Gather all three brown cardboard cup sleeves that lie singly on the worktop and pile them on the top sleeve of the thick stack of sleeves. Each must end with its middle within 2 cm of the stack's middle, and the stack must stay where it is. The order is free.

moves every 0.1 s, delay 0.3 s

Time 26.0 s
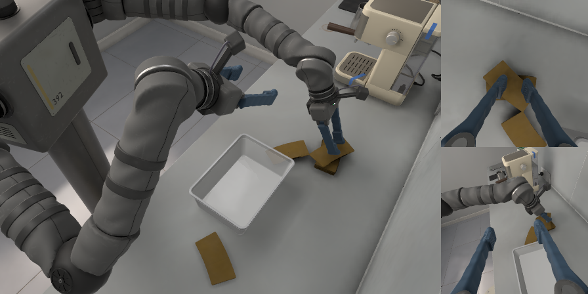C552 R518612376557552563570509429078e441639293 L580681387538588471446496416030e497618466

R555534532490512507500e524468542 L502499500498525496500
R546548526490512506500e518476535 L502500500498525496500
R533561518490512506500e511486525 L501500500499523497500
R521570511491512506500e507498518 L501501500499519497500
R511576505491512507500e504502512 L501504500499513498500
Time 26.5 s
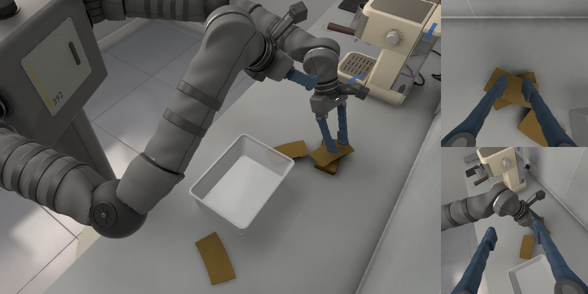C552 R543618391559565547558506419074e456623312 L581681387530586458421498439030e497621468

R504578502491512507500e503503510 L500508499
R501578499491512507500e503503511 L500511500
R499575499492511507500e504503513 L500511500
R499570498492510507500e504504516 L501510501
R499564498493509506500e504506518 L501509500
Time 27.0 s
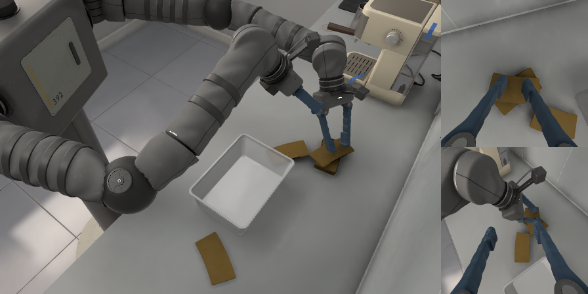C552 R552644396559576528543499410074e459620319 L581682387522584450409500460030e497623465

R499556498493508506500e504503519 L500507500
R499548499494507505500e504503518 L500506500
R500538499496505504500 L500505500
R500530499497504502500
R500519499
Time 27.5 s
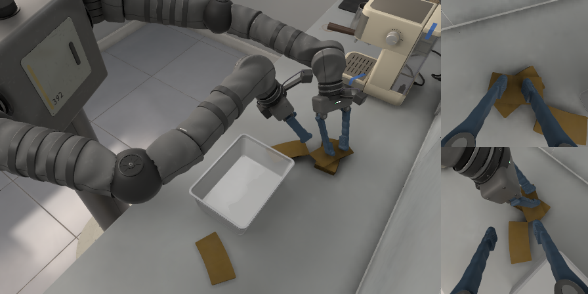C552 R552671395555583511531493405074e460622326 L581686387522584450408500460030e497625464

R500510500
hold
hold
hold
R500500500500500501500
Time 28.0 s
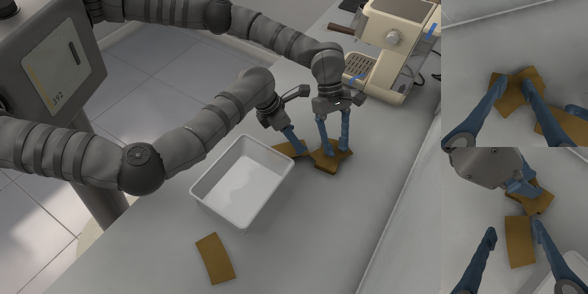C552 R552683395553585505526490404074e461624330 L581687387522584450408500460030e497625464

hold
R500500500
R500501499 L500502500
R499505497 L500503500
R498511495501501500500
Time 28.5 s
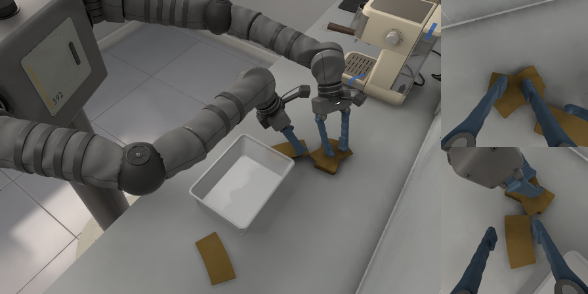C552 R552683395552585505526490404074e461624330 L581687387522584450408500460030e497625464

R497515494
R497517494502501500500 L500503500
R498516496
R499514498
R499509499501500500500
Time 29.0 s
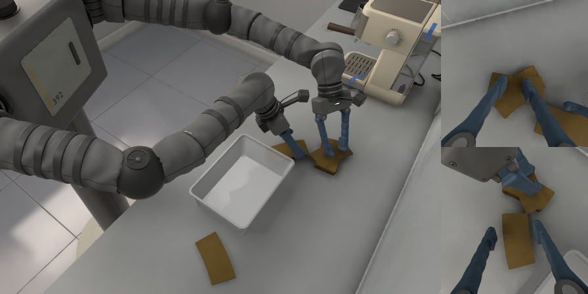C552 R551686393552585505525490404074e461625329 L581687387522584450408500460030e497625464

hold
hold
hold
hold
R501500500500500500480
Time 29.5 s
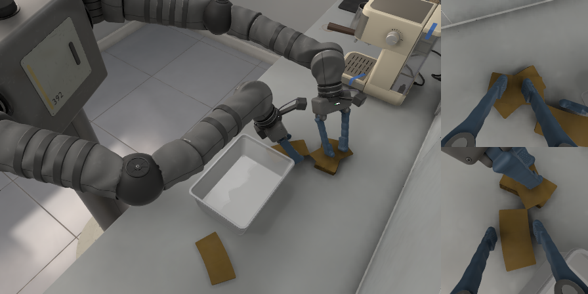C552 R550690392552585506525492404074e460629328 L581687387522584450408500460030e497625464

hold
hold
R500500500
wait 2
R499500500
R498500501500500500494
R497500503
R495500504 L500503500
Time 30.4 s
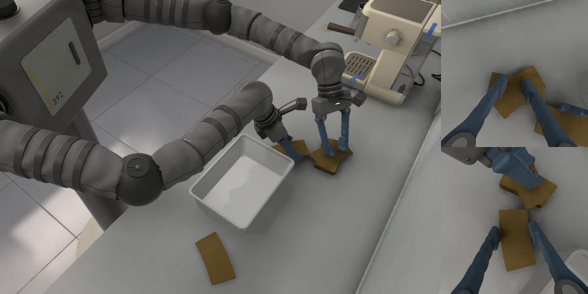C552 R551690392552585507525492404059e460629327 L581687387522584450408500460030e497625464

R494500506
R492498507e501494500
R492495506e502489500
R492490506500500501500e502485499
R494490504e502486499
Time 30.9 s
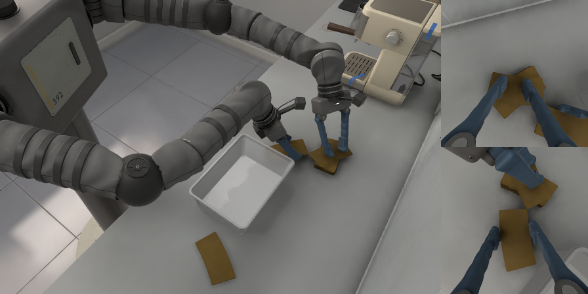C552 R550690393552585506525492404058e460629327 L581687387521584450408500460030e497625464

Re501490499
R499497501
hold
hold
hold
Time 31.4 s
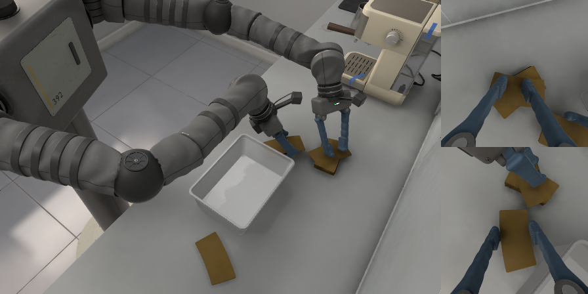C552 R547688395552585506525492403058e460624327 L581687387521584450408500460030e497625464

R501499500 L500491500
R501497501 L499478503
R502494502 L497464513501499500500
R502492503 L494455526501497500524
R506489505501498499500 L490457543501496501500
